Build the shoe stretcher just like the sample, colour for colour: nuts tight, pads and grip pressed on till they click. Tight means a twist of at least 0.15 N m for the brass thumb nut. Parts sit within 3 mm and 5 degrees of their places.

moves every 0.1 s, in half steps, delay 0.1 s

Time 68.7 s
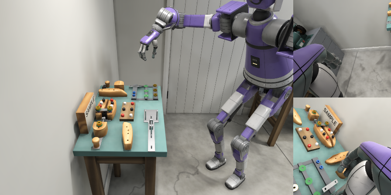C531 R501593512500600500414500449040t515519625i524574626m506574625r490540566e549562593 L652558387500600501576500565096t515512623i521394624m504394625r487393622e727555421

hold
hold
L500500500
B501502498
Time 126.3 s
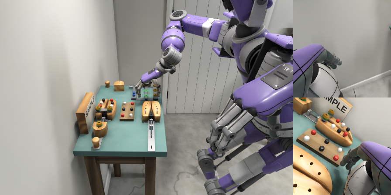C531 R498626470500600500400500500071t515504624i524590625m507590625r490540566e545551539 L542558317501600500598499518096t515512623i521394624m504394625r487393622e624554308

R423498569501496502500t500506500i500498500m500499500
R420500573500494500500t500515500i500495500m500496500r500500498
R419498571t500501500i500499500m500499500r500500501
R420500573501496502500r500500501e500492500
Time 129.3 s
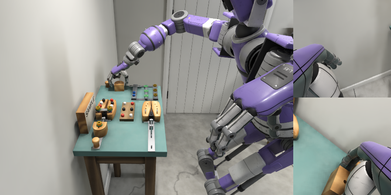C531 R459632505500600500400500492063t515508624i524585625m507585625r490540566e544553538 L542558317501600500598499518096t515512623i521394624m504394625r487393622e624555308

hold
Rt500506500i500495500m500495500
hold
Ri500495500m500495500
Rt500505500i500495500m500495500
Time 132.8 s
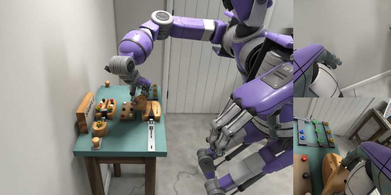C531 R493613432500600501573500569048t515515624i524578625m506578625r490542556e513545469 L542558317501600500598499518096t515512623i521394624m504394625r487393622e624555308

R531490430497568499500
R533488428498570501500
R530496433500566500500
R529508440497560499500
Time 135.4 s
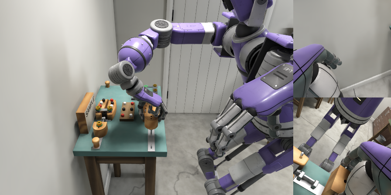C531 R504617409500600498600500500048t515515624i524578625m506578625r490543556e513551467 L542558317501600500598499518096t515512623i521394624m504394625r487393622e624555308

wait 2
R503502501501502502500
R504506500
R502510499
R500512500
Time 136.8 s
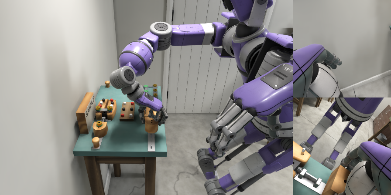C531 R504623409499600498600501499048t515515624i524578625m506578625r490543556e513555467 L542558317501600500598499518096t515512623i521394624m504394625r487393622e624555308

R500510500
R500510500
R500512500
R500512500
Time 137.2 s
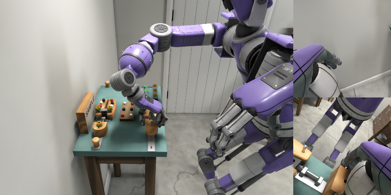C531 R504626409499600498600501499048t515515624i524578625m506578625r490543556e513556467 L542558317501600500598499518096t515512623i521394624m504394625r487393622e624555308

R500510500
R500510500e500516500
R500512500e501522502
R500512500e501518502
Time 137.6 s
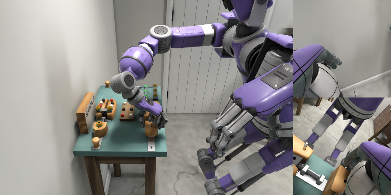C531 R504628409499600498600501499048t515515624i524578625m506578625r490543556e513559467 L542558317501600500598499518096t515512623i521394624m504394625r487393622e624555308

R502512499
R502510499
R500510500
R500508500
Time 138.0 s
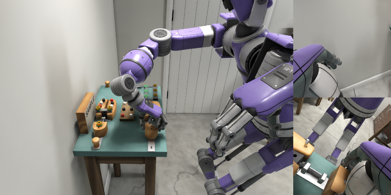C531 R504631409499600498600501499048t515515624i524578625m506578625r490543556e513561466 L542558317501600500598499518096t515512623i521394624m504394625r487393622e624555308

R500504500
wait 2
Rt500512498i499494499m500494499
Rt501500500i500500501m500499500
Rt500499500i500501500m500501500
Rt500499500i500502500m500502500
Rt500499500i500502500m500502500
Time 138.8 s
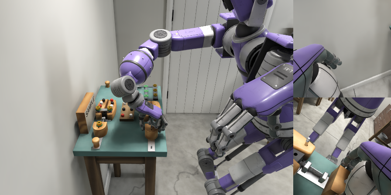C531 R504631409499600498600501499053t515512624i523581625m506580625r490543556e513561466 L542558317501600500598499518096t515512623i521394624m504394625r487393622e624555308

Rt500498500i500503500m500503500
Rt500495500i500504500m500504500r500498504
Rt500497500i500503500r500499505
Rr500499505
Rr500499505
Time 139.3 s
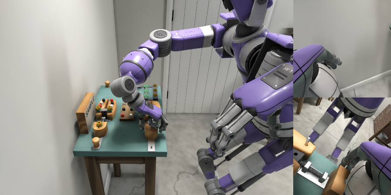C531 R504632409499600498600501499060t515509624i524584625m506584625r490542561e513561466 L542558317501600500598499518096t515512623i521394624m504394625r487393622e624555308

R500492500r500499505
R500478500r500499504
R500462500t500501500
R500448500
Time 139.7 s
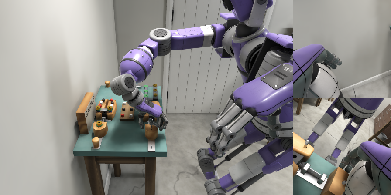C531 R504627409499600498600501499060t515509624i524584625m506584625r490541566e513559467 L542558317501600500598499518096t515512623i521394624m504394625r487393622e624555308

R490448517502490499500
R472458547502474499500
R458478570500462500500
R450496582500456500500
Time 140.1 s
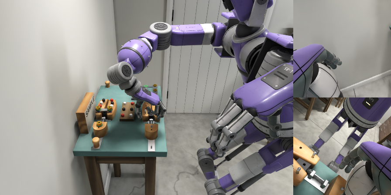C531 R499618418499600498599501516060t515509624i523584625m506584625r490541566e512554470 L542558317501600500598499518096t515512623i521394624m504394625r487393622e624555308

R446506588502454499500
R447510590503452501500
R446510588501452502500
R444508589501450502500
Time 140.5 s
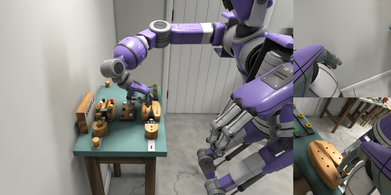C531 R488620436500600498588501548060t515509624i523584625m506584625r490541566e512554475 L542558317501600500598499518096t515512623i521394624m504394625r487393622e624555308

R443508591503450501500
R445508590503450501500
R445510590503450501500
R445510590501452502500
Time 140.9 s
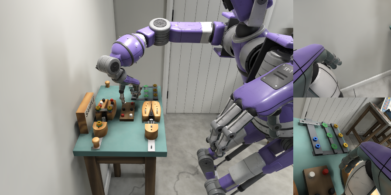C531 R476621455500600499565501576060t515509624i523584625m506584625r490541566e512552481 L542558317501600500598499518096t515512623i521394624m504394625r487393622e624555308

R443510591501452502500e504484535
R445508590501452502500
R445508590501450502500
R445510590501450502500
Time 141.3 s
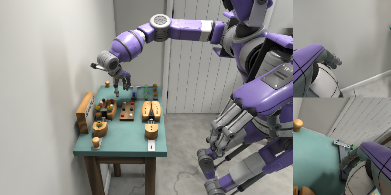C531 R464623475501600499535501594060t515509624i523584625m506584625r490541566e514550489 L542558317501600500598499518096t515512623i521394624m504394625r487393622e624555308

R445508590502450504500
R444508589502450504500
R444508589501450502500
R444510589501452502500
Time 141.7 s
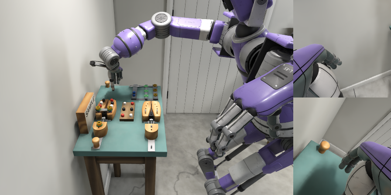C531 R453625494501600499499501600060t515509624i523584625m506584625r490541566e516550499 L542558317501600500598499518096t515512623i521394624m504394625r487393622e624555308

R447508585501454502500
R450508582501456502500
R459506567501462502500
R469506550501472502500e510518524
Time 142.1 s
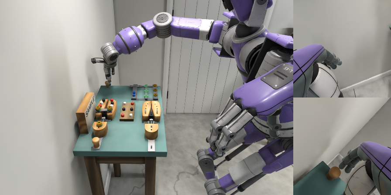C531 R443626510501600500469501595060t515509624i523584625m506584625r490541566e519551506 L542558317501600500598499518096t515512623i521394624m504394625r487393622e624555308

R482504529501484502500e507516517
R492504512
R496500502501498502500
hold
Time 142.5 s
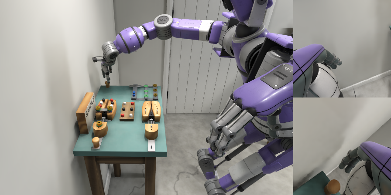C531 R440627514500600500462500593060t515509624i523584625m506584625r490541566e519554508 L542558317501600500598499518096t515512623i521394624m504394625r487393622e624555308

hold
R500504500t500506500i500495500m500495500
R500508500t500511500i500489500m500489500
R499512498t500504500i500498500m500498500
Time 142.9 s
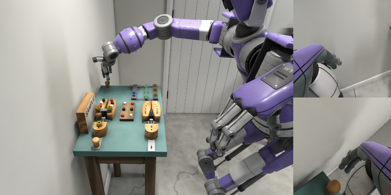C531 R440627514500600500462500592050t515514624i524579626m506579625r490541566e519554508 L542558317501600500598499518096t515512623i521394624m504394625r487393622e624555308

R499512498t500511499i500495499m500495499r500500498
R500512500t500502500i500496500m500497500r500499500
R500512500t500503500i500495500r500500501
R500512500t500503500i500498500r500500501
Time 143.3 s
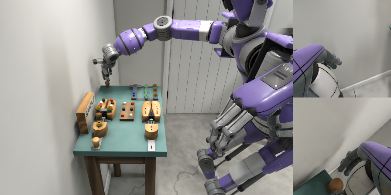C531 R440630514500600500462500592039t515520624i524574625m506574625r490540566e519556507 L542558317501600500598499518096t515512623i521394624m504394625r487393622e624555308

R500510500t501514498i500494499m500494499r500501498
R500510500t500499500i501500500m500499500r500499500
R500512500i500501500r500500501
R500510500t499492501
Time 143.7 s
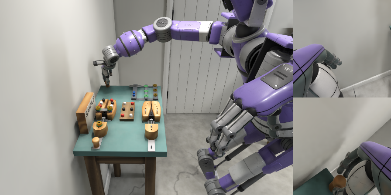C531 R440632514500600500462500593034t515524624i524572625m506572625r490540566e519557507 L542558317501600500598499518096t515512623i521394624m504394625r487393622e624555308

hold
R500500500
Rm500501500
hold
Rt500505500i500496500m500496500
hold
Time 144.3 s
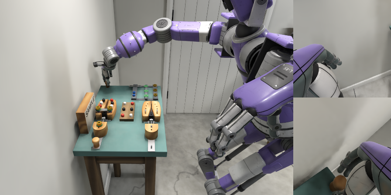C531 R440633514500600500462500592037t515521624i524573625m506573625r490540566e519557506 L542558317501600500598499518096t515512623i521394624m504394625r487393622e624555308

Rt500505500i500496500m500496500
Rt500504500i500496500m500495500
Rt500504500i500496500
Rt500504500i500496500m500495500
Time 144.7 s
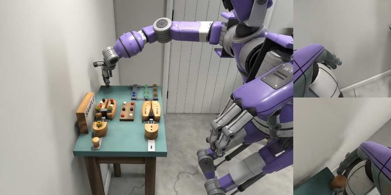C531 R440633514500600500462500592025t515527624i524567625m506566625r490540566e519557506 L542558317501600500598499518096t515512623i521394624m504394625r487393622e624555308

Rt500504500i500496500m500495500
Rt500499500i500496500m500501500
Rt500506499i500499500m500498499r500500499
Rt501515495i499496498m500494497r500500497
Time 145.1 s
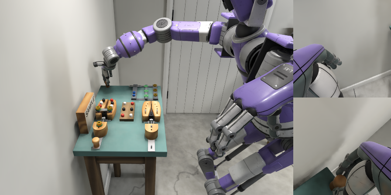C531 R440633514500600500462500593023t515527625i524564625m506565625r490541566e519557506 L542558317501600500598499518096t515512623i521394624m504394625r487393622e624555308

Rt502522493i499493497m500491496
Rt502516495i499493498m500493497r500500497
R503496497498498501500t501514496i499492498m499492497r500500497
R504486490
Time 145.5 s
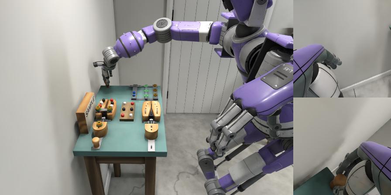C531 R440633514500600500461500592020t515530624i524565625m506565625r490541562e519557507 L542558317501600500598499518096t515512623i521394624m504394625r487393622e624555308

R514480472500496500500t501515496i499491498m499491497r500500497
R527484445500490500500
R538488425500486500500r500501497
R546490413500484500500t501517494r500501497
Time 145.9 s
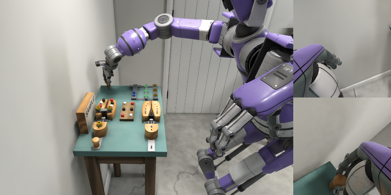C531 R445629503499600500456500590020t515529624i524564625m505564625r490541559e520552510 L542558317501600500598499518096t515512623i521394624m504394625r487393622e624555308

R548490408499484498500t502520494i498491497m500492497
R547488406499484498500t502522493i498490497m500491497r500501498
R547488406499484498500i498489496m500490496
R548488404500482500500r500501499e493476479
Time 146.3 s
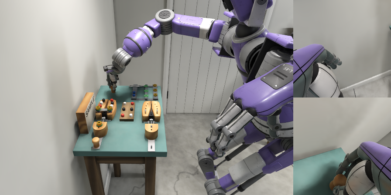C531 R456627483499600500445500584019t515530624i524565625m505564625r490542556e520547509 L542558317501600500598499518096t515512623i521394624m504394625r487393622e624555308

R547490406499482498500
R546488407499484498500t501518494i498491497m500492497
R547490406499484498500t501519494i498490497m500491497
R546488409500484500500t502520493m500491496
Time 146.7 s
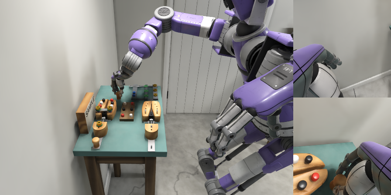C531 R466624464499600500435500576019t515530624i524565625m505564625r490543556e518544503 L542558317501600500598499518096t515512623i521394624m504394625r487393622e624554308

R549490406500482500500t502521493i498489497m500490496
R548488408499482498500
R547488406501482497500
R547488406501484497500e486490436
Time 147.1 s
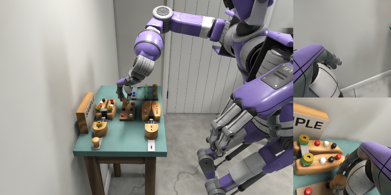C531 R476622444500600500426500567019t515530624i523565625m505564625r490543556e515542492 L542558317501600500598499518096t515512623i521394624m504394625r487393622e624554308

R548490404499484498500e492488434
R548488408500484500500
R547488406500482500500
R547488406500482500500
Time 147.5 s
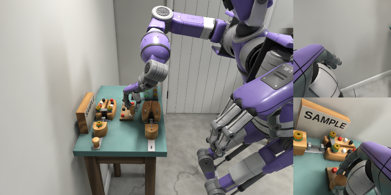C531 R486619423500600500418500557019t515530624i523565625m505564625r490543556e513541477 L542558317501600500598499518096t515512623i521394624m504394625r487393622e624555308

R546490409500484500500
R547488406497482499500e504514431
R547488406499482498500e502540438
R547490406500482500500e503562440
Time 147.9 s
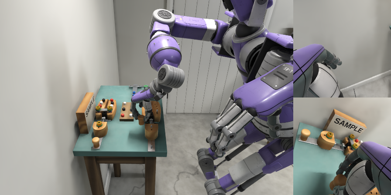C531 R496617404500600500411500546017t515531624i523565625m505563625r490543556e514545463 L542558317501600500598499518096t515512623i521394624m504394625r487393622e624555308

R542506419500486500500e506572448
R534534436498488501500t501519493i499488496e509582455
R519550462e510576472
R507546486e509564490
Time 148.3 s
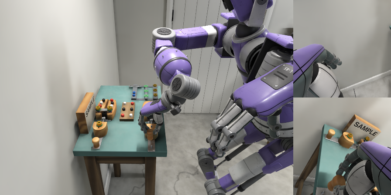C531 R503622390500600500408500539017t515531624i524564625m505563625r490543556e515560453 L542558317501600500598499518096t515512623i521394624m504394625r487393622e624555308

R503532497e505544502
Re502520504
R500504500
hold
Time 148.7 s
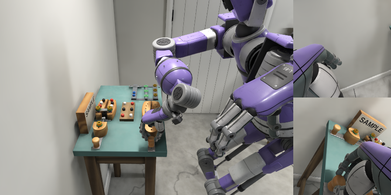C531 R504626389500600500408500539017t515531624i524564625m505563625r490543556e516566453 L542558317501600500598499518096t515512623i521394624m504394625r487393622e624555308

hold
R498500501502500499500
R499500503506500498500e503508497
R499504503507500495500e504516498
R499508503e504518498
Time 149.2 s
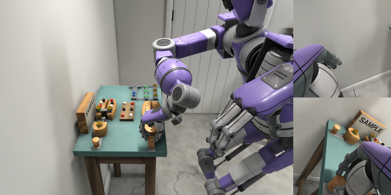C531 R503626390502600503408501539017t515531624i524564625m505563625r490543556e517568453 L542558317501600500598499518096t515512623i521394624m504394625r487393622e624555308

R500510500e503516501
R500510500
R500512500
R500510500
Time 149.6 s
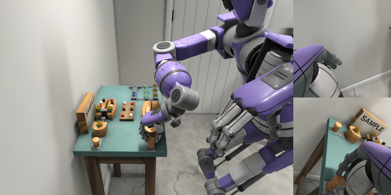C531 R504629390502600503408501539017t514531624i524564625m506563625r490543556e517570453 L542558317501600500598499518096t515512623i521394624m504394625r487393622e624555308

R498510501
R498510501e503514501
R498510501e505522502
R501510502e505522502
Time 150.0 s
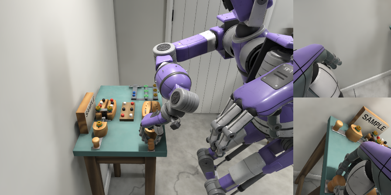C531 R503630390502600503408501539017t514531624i524564625m506563625r490543556e518573453 L542558317501600500598499518096t515512623i521394624m504394625r487393622e624555308

R500500500e500498500
hold
hold
hold
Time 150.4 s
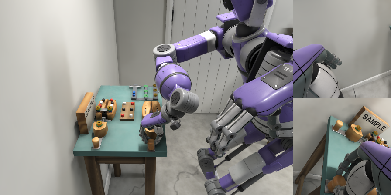C531 R503630390502600503408501539017t514531624i524564625m506563625r490543556e518573453 L542558317501600500598499518096t515512623i521394624m504394625r487393622e624555308

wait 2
Rt503519494i497488496
R499502503
R499506503501498502500
R499508503
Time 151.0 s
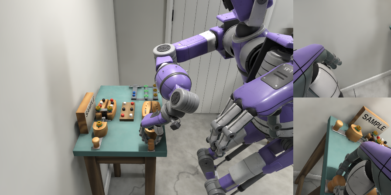C531 R503630390502600503408501539017t515531624i523564625m505562624r490543556e518573453 L542558317501600500598499518096t515512623i521394624m504394625r487393622e624555308

R499510503m501493497
hold
R500500500500500500500
hold
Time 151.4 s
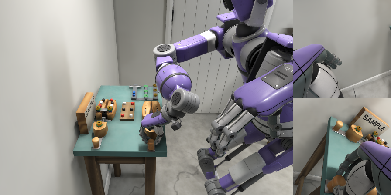C531 R503631390501600503407500538017t515531624i523564625m506562624r490543556e518573453 L542558317501600500598499518096t515512623i521394624m504394625r487393622e624555308

hold
hold
R498502501
hold
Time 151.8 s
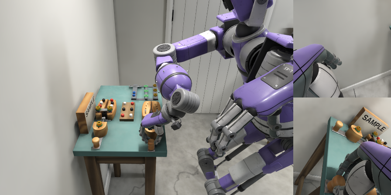C531 R503630390501600503407500538018t515530624i523564625m506562625r490543556e518573453 L542558317501600500598499518096t515512623i521394624m504394625r487393622e624555308

hold
R498498501502502499500
R498494501
R500490500500500500500
R501490502
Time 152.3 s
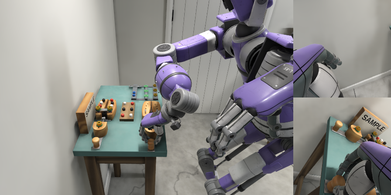C531 R503630390501600504408500538018t515531624i523564625m506563625r490543556e518572453 L542558317501600500598499518096t515512623i521394624m504394625r487393622e624555308

R500490500
R500488500
R500488500
R500490500
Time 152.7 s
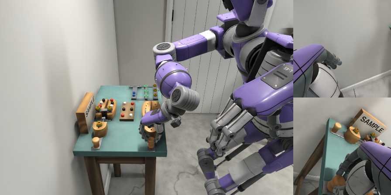C531 R503627390501600504408500538018t515531624i523564625m506563625r490543556e517571453 L542558317501600500598499518096t515512623i521394624m504394625r487393622e624555308

hold
R500502500
R500506500
R500508500
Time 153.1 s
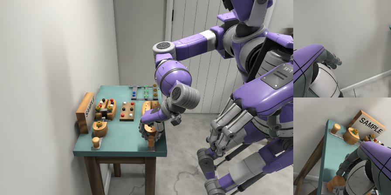C531 R503627390501600504408500538018t515531624i523564625m506563625r490543556e517571453 L542558317501600500598499518096t515512623i521394624m504394625r487393622e624555308

hold
R502496499
R500490500
R500488500
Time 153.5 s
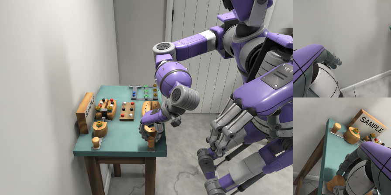C531 R503627390501600503408500538018t515531624i523564625m506563625r490543556e517570453 L542558317501600500598499518096t515512623i521394624m504394625r487393622e624555308

hold
hold
hold
R500486500
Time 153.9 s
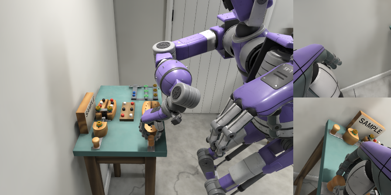C531 R503625390501600504408500538018t515531624i523564625m506563625r490543556e517570453 L542558317501600500598499518096t515512623i521394624m504394625r487393622e624555308

R500474500
R500466500
R500466500
R500464500
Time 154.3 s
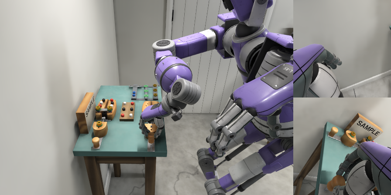C531 R503620390501600503408500538018t515531624i523564625m506563625r490543556e516566453 L542558317501600500598499518096t515512623i521394624m504394625r487393622e624555308

R499466503
R492474516500504500500e492466516
R482484534500506500500
R468492559500510500500
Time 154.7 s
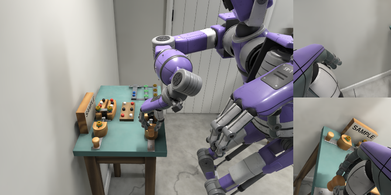C531 R502614392501600503408500540018t515531624i523564625m506563625r490543556e515561456 L542558317501600500598499518096t515512623i521394624m504394625r487393622e624555308

R460498580500514500500
R454500591500518500500e487470577
R452500592500518500500e492442573
R450498593500518500500e498432572
